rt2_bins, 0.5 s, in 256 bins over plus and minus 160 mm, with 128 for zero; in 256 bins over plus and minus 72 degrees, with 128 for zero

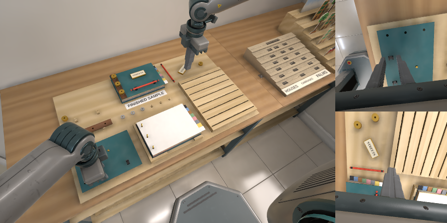R 672 -84 122, 0 0 -100, -100 1 0, 0. L 428 396 51, 1 0 -100, 100 -1 1, 30. Base. Camera 201 310 695, 45 -30 -84, -47 -88 6

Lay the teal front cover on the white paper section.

0 128 128 128 128 128 128 255 128 129 120 128 128 128 195 128 128 128
